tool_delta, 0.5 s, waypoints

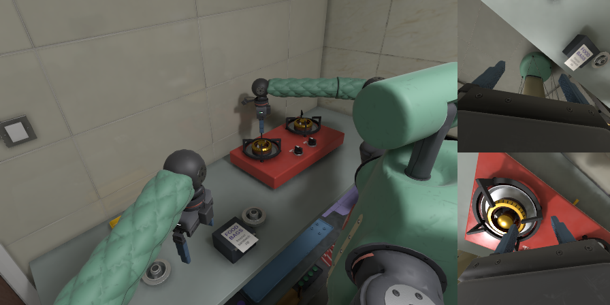R 118 676 1270, 1 100 -1, 9 1 100, 68. L -116 544 462, 0 100 0, 40 0 91, 110. Base. Camera 863, -4 54 84, 100 7 0

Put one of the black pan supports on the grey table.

R501496541499501501500 L500500500 B500500500
